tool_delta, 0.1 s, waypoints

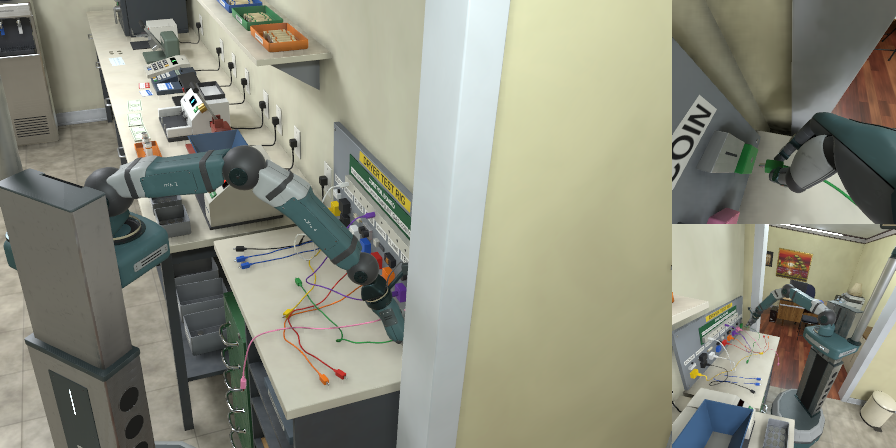R 189 1103 1386, 44 72 54, 17 52 -84, 2, tips 13 32 124, 17 54 126, 7 44 63. Base. Camera 2007, 0 50 87, 100 0 0

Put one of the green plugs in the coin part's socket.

R500500500500500500498t505527489i505472486m500500500 B500500500
